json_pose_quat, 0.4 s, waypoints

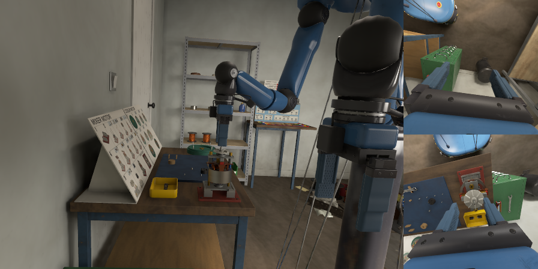R 454 7 192, 0 0 -100, 3 100 0, 58. L 346 511 201, 0 0 -100, 0 100 0, 94. Base. Camera 589 849 350, -8 -98 -16, -100 7 6
{"right": {"position": [0.454, 0.007, 0.192], "rotation": [0.002, 0.014, 1.000, -0.002], "gripper": 0.058}, "left": {"position": [0.346, 0.511, 0.201], "rotation": [0.000, 0.000, -1.000, 0.000], "gripper": 0.094}, "base": [0.000, 0.000, 0.000]}

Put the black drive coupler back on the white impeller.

{"right": {"position": [0.466, -0.076, 0.173], "rotation": [0.001, 0.014, 1.000, -0.003], "gripper": 0.044}, "left": {"position": [0.345, 0.510, 0.201]}}
